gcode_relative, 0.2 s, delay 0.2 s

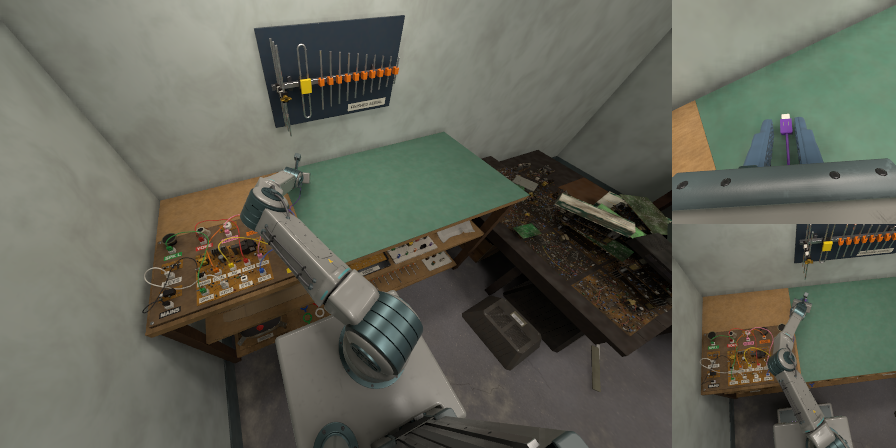R 859 -39 27, 70 -32 -64, -43 -90 -2, 23. Base. Camera -6 123 745, 58 -23 -78, -37 -93 0

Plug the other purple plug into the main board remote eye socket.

G91 G1 X-0.2 Y0.8 Z-1.0
